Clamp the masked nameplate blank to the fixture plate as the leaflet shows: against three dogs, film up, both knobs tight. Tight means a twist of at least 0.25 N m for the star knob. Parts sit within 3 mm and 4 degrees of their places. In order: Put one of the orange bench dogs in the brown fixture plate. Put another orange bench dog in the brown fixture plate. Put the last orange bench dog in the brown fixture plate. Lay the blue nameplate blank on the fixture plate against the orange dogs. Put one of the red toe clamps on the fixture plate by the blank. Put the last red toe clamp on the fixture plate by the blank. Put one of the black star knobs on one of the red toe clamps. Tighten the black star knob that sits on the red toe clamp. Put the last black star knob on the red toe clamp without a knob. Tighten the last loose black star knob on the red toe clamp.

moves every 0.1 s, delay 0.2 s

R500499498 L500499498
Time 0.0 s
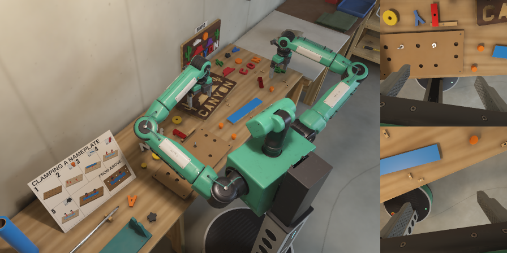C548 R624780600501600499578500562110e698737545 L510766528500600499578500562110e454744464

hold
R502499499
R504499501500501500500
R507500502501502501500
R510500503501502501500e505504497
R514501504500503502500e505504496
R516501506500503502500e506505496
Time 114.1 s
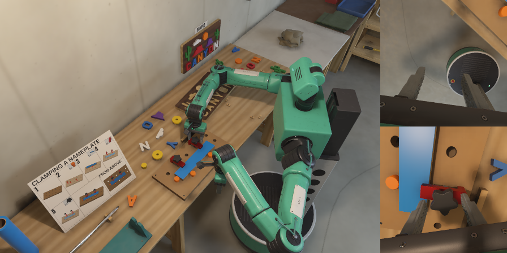C548 R507830519501600500405501531058e542785605 L532798428500600499518501598062e581763353

R501499501499445501500e499496498
R501499501499445501500
R501500501499444502500
R501500501499445502500
R501499501500445501500e499497498
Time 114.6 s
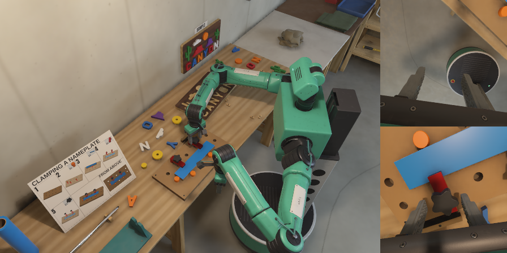C548 R506829519501600500430500428058e542783605 L532798428500600499518501598062e581763354

R501499501500445501500
R501499500499445501500
R501499501498445501500e500499500
R501499501499444501500
R501499501499450502500
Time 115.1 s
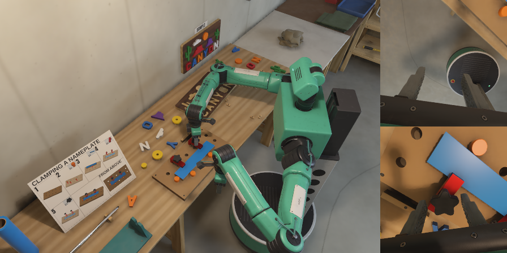C548 R506830518501600500523500403058e541782605 L532798428500600499518501598062e581763353

R501500500499470501500
R500499501500489500500
R501499501500498500500
R501499501500500500460
R501499501500500500460
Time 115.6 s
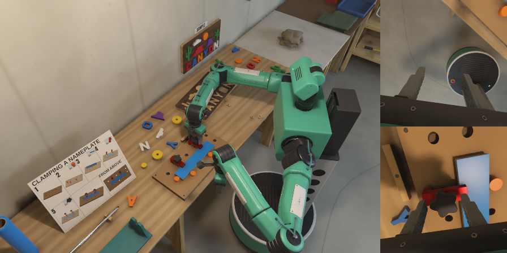C548 R506830519501600500579499439058e541782605 L532798428500600499518501598062e581763353

R501499500500500500460
R501499500500500500490
R501499500500506500490
R502499501500525500490e500497501
R502499501500544500500
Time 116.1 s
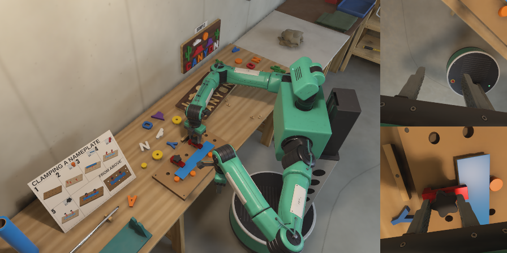C548 R506830519501600500580499439043e541782605 L532798428500600499518501598062e581763353

R502499501501554499500
R502499501501555499500
R502499501501555499500
R502499501501555499500
R502499501501556498500e500502499
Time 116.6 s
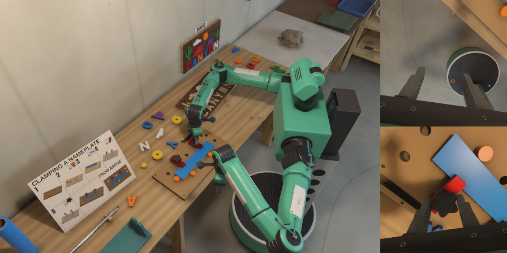C548 R506830519500600500518500402043e542782605 L532798428500600499518501598062e581764354

R502499501501556498500
R502499501501555499500
R502499501501555499500e499502497
R502499501501555498500
R502499501501555498500
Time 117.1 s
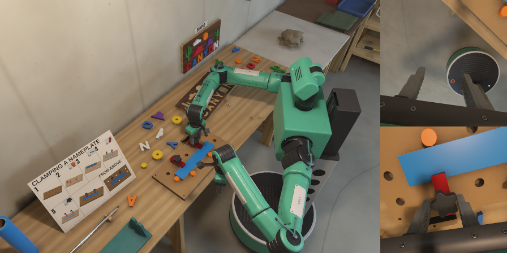C548 R507830518500600499426499433043e542784605 L532798428500600499518501598062e581763353

R502499501502555497500e499502497
R502499501502555497500
R502499501501556497500
R502499501500556498500e499501497
R502499501500555498500
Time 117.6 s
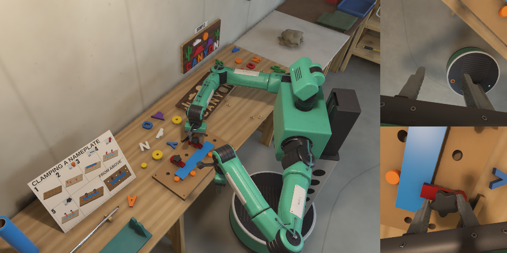C548 R506830518499600500404499526043e542785605 L532798428500600499518501598062e581763354

R502499501500555497500
R502499501500555497500
R502499501500555497500
R502499501500555498500
R502499502500555498500e500504499
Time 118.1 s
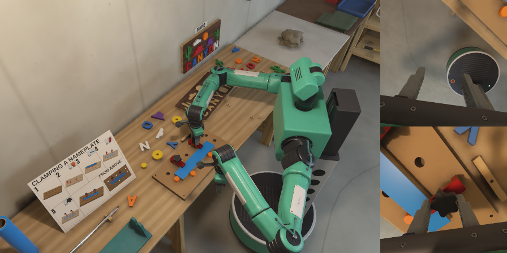C548 R506830518499600500462499592043e542787604 L532798428500600499518501598062e581763354

R502499502500555498500
R502499502500556498500
R502499502501556499500
R502499502501555499500e500504498
R502499502501555498500
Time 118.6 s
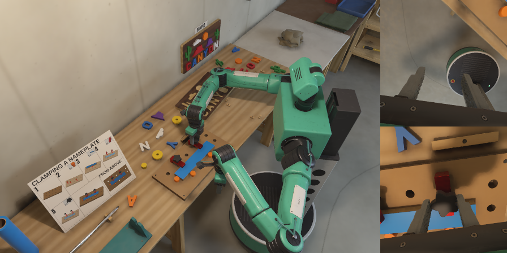C548 R506830518500600500566500575043e542789604 L532798428500600499518501598062e581763354

R502499502501550498500
R502499502501531498500
hold
hold
R502499501500500498515
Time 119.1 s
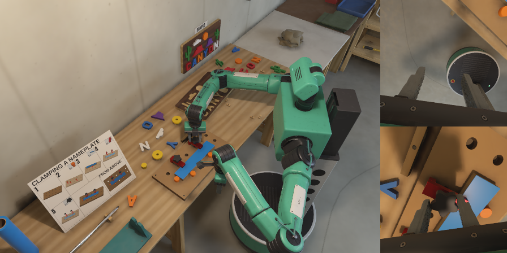C548 R506830518499600499600501499043e542792604 L532798428500600499518501598062e581763353

hold
hold
hold
R501499501501499500500
R501499501500485501500
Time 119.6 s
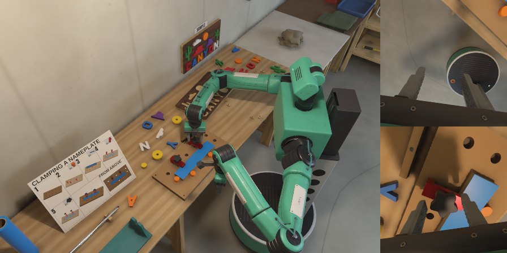C548 R506830518501600499600499497058e542792604 L532798428500600499518501598062e581763353

R502499500499464501500e499495500
R502499500499450501500
R501499501499446501500
R501499501499445501500e499493500
R501499501499445501500
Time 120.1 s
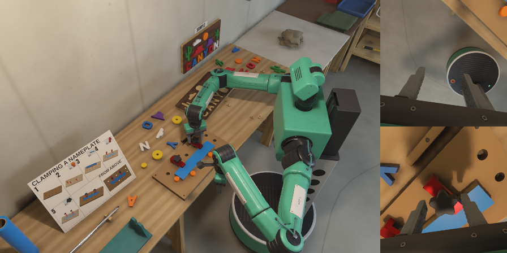C548 R506830518501600500595499531058e542790604 L532798428500600499518501598062e581763354

R502499501499445501500
R502500501499445501500
R501499501499445501500e499495499
R501499500499445501500
R501499500499444501500
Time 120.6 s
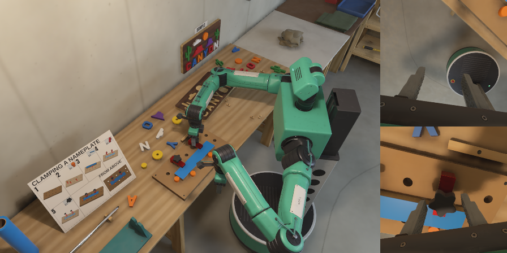C548 R506830518501600500515500599058e542788604 L532798428500600499518501598062e581763354

R502499501499445501500e499495499
R502499501499445501500
R502499501499445501500
R501499501499445501500
R501499501499445501500e499497498
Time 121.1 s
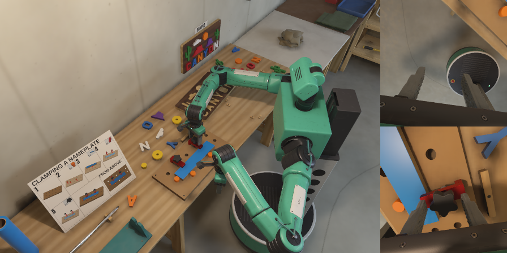C548 R506830518501600500425501566058e542786604 L532798428500600499518501598062e581763353

R501499500499444501500
R502499500499444502500
R502499501499445501500e500496501
R501499501499445501500
R501499501499445501500
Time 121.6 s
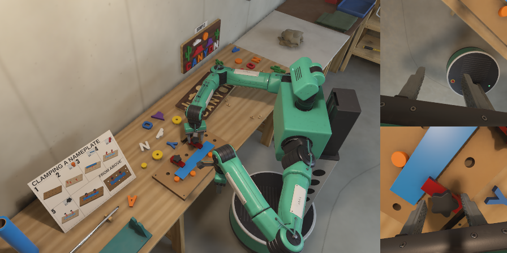C548 R506830518501600500404501471058e541785604 L532798428500600499518501598062e581763353

R502500500499445501500
R502499501499445501500e500496501
R501499501498445501500
R501498501498445501500
R501499501499445501500
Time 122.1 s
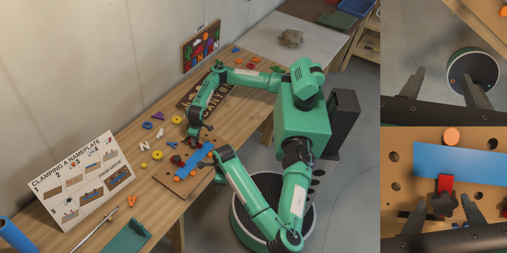C548 R507831518501600501474501403058e541783605 L532798428500600499518501598062e581763354

R501499501499445501500e499496498
R501499500499445501500
R501499500499459501500
R502500501499480500500
hold
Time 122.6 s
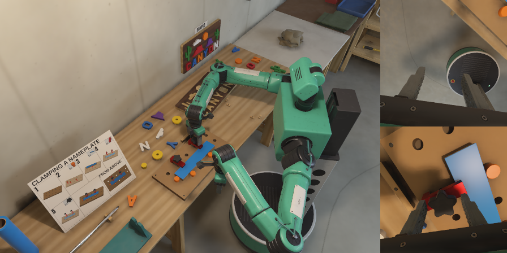C548 R507830518501600500568500426058e541781605 L532798428500600499518501598062e581763354

R501499501500500500460
R501499500500501500460
R501499500500500500460
R502499500500500500490
R502499500500500500490
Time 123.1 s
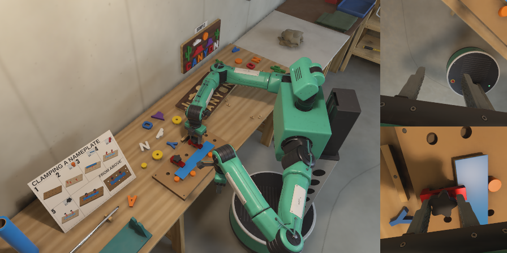C548 R507830518501600500579499439043e541782605 L532798428500600499518501598062e581763354

R501499500500514500490
R501499500501536500500
R501499500501551499500e499501497
R501499500501555499500
R500499501502555499500
R500499501502555499500
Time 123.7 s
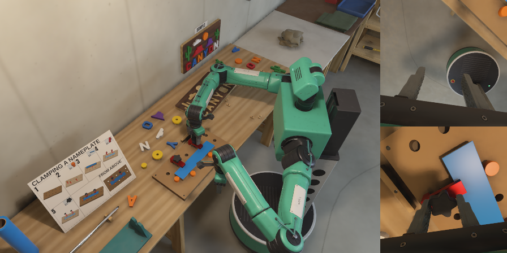C548 R507830518501600500547499411043e541782605 L532798428500600499518501598062e581763353

R500499501502556499500e499501497
R500499502502555499500
R501499502502555498500
R501499503502555498500e499499498
R501499503502555498500
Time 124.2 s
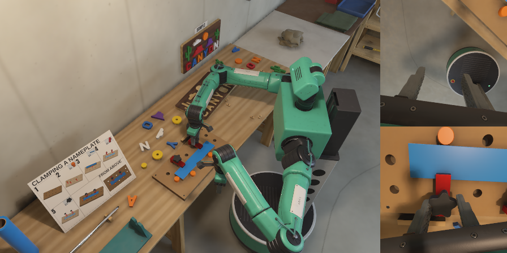C548 R506830518500600499459499409043e541784605 L532798428500600499518501598062e581763353

R501499503502556497500
R502499503502556497500
R502499503502555497500
R503499503501555497500e499501497
R503499503501555497500
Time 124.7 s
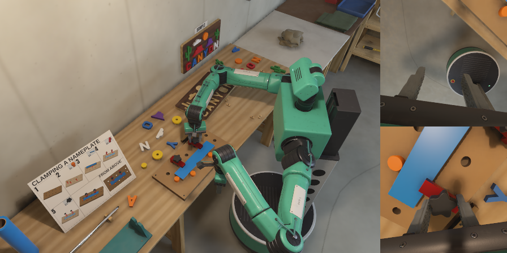C548 R506831518499600500400499497043e542785605 L532798428500600499518501598062e581764354

R503499503501555497500
R504499503501555497500
R504499503500556497500
R504499502500556498500e500503499
R504499502500555498500e500502499
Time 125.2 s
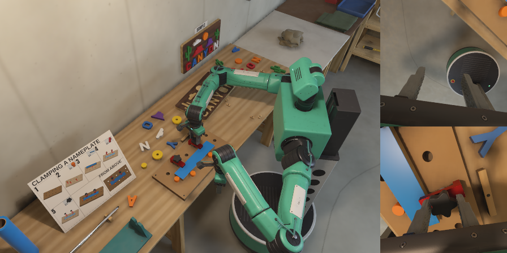C548 R506831518500600501444499583043e542786604 L532798428500600499518501598062e581763354

R504499502500555498500e500503499
R504499501501555497500
R504499501501555497500
R504499501501555498500
R504499500501555498500
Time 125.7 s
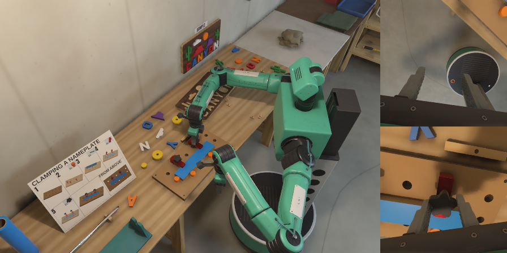C548 R506831519500600500531500595043e542788605 L532798428500600499518501598062e581763354

R503499500501555498500e499504496
R503499500501555497500
R503499500501542497500
R502499501501520498500
hold
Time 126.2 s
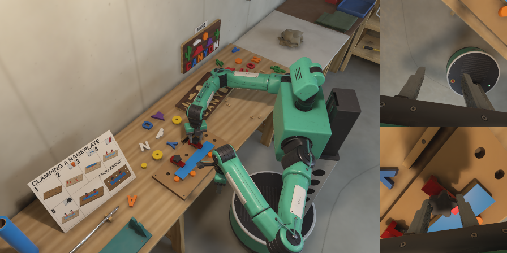C548 R507831518500600500599500515043e542791604 L532798428500600499518501598062e581764354

R502500501
R502500501500500499515
hold
hold
hold
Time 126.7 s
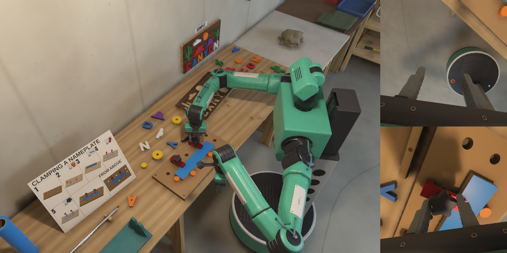C548 R507831518500600500600500497043e542791604 L532798428500600499518501598062e581763354

hold
R501498500500486500500
R501498501500464500500
R501499501499450500500e499493500
R501499501499445501500
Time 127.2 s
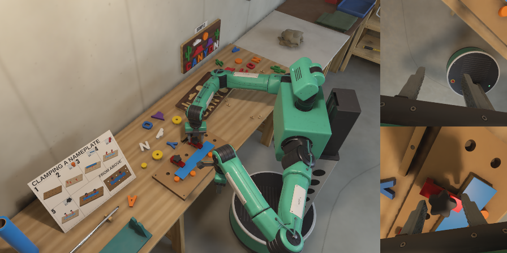C548 R507831518501600500599499512058e542791604 L532798428500600499518501598062e581763354

R501499501498445501500
R501499501498445501500
R501499501499445501500e499495499
R501499501499445501500
R501499500499445501500
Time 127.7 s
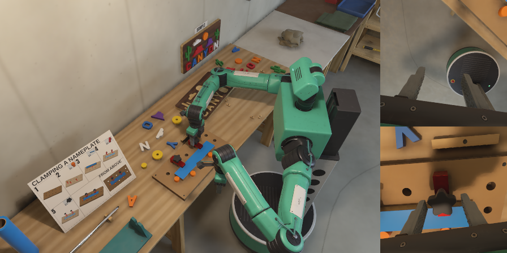C548 R507831518501600500553499585058e542789604 L532798428500600499518501598062e581763354

R501499501499445501500e499495499
R501499501499445501500
R501499501499445501500
R501500501499445500500
R500499501499445501500e499495499
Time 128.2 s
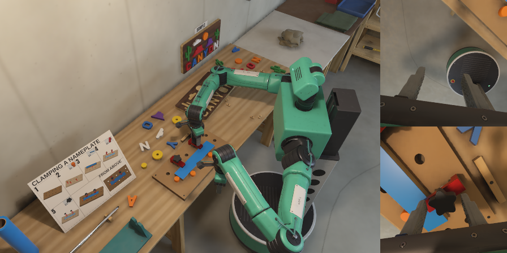C548 R507831518501600500448500585058e542786605 L532798428500600499518501598062e581763353

R500499501499444501500
R501498501499445501500
R501499500498445501500
R501499500498445501500e500495501
R501499501499445501500
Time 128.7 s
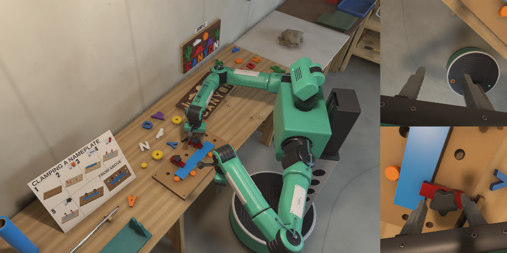C548 R506831518501600501400501501058e541785605 L532798428500600499518501598062e581763354

R501499501499445501500
R501500501499444501500
R501499501499444501500
R501499501499445501500e499497498
R501499501499445501500
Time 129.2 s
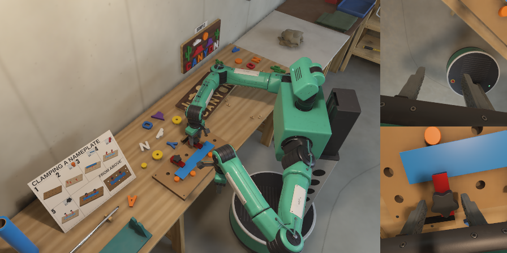C548 R506831518501600500447501415058e541784605 L532798428500600499518501598062e581763353

R501499501498445501500
R501499501498445501500e500499500
R500499501499445501500
R500499501499445501500
R501499500499459501500
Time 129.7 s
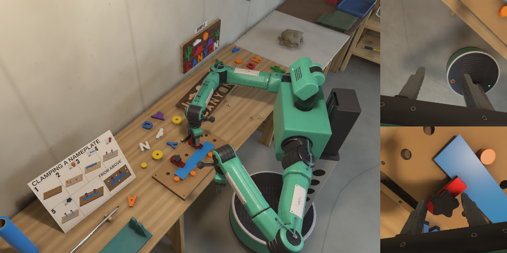C548 R506831519501600500543500410058e541783605 L532798428500600499518501598062e581763353

R501499501499480500500
hold
R501499501500500500460
R502499500500501501460
R502499500500500501460
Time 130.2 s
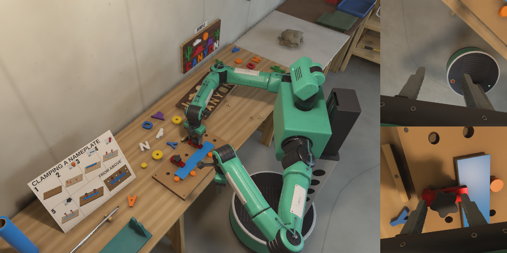C548 R506831519502600500580499440058e541782605 L532798428500600499518501598062e581763353

R502499500500500500490
R502499500500500500490
R502499501500514500490e500496501
R502499501500536499500
R503499501501551499500
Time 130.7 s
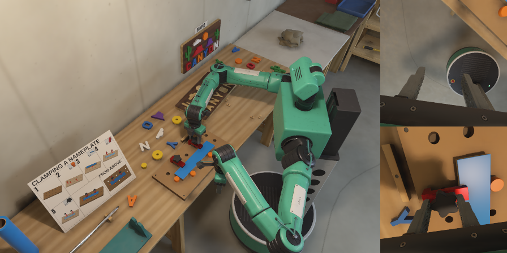C548 R506831519501600500578499438043e541782605 L532798428500600499518501598062e581763353

R503499501501555499500
R503499501501555499500
R503499501501555499500
R503499501502555498500e499501497
R503499501502555498500
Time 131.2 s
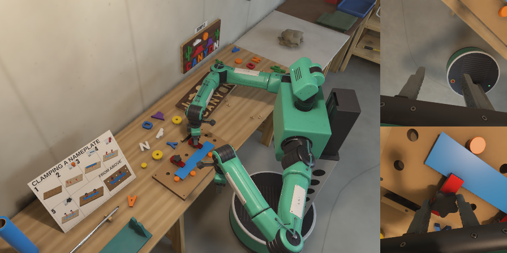C548 R506831519501600500498500400043e542783605 L532798428500600499518501598062e581764353

R502499501502555498500
R502499501502555499500
R502499501502556499500e499501497
R502499501502556498500
R502499501502555498500
